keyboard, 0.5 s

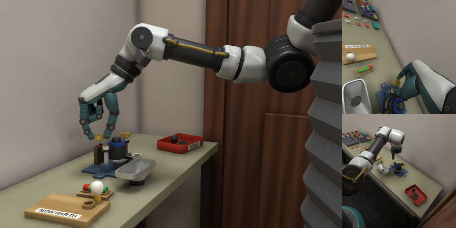R -161 184 754, -1 100 0, -97 0 -26, 9, tips 15 30 124, 16 63 125, 7 45 63, -10 42 56, -22 42 51. Base. Camera 284, 0 18 98, 100 0 0

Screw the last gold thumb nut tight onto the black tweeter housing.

> d8 f1 w11 q1 x9
